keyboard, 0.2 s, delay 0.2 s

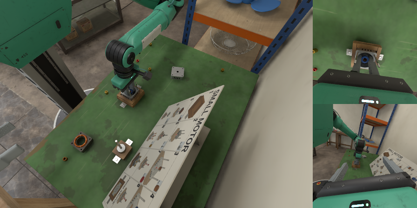R -311 339 110, 65 7 75, 71 -42 -57, 110. L -114 578 396, 0 100 0, -54 0 -84, 22. Base. Camera 617, 0 87 50, 100 0 0

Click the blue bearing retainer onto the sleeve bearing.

L> r1 z15
